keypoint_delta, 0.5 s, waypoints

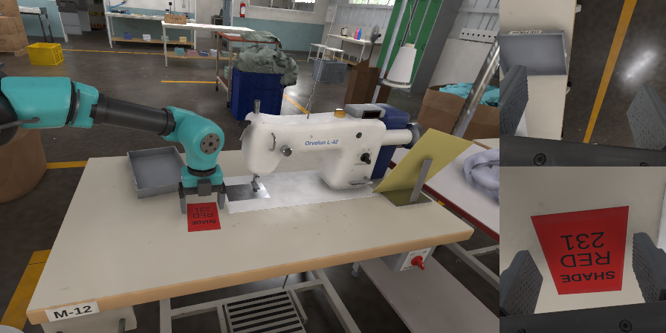R -85 453 583, 1 100 0, 96 -1 29, 85. L -467 88 854, 0 100 0, -25 0 97, 94. Camera 1281, 4 49 87, 100 -9 0

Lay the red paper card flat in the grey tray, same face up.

R502517493498500508502500494 L500500500
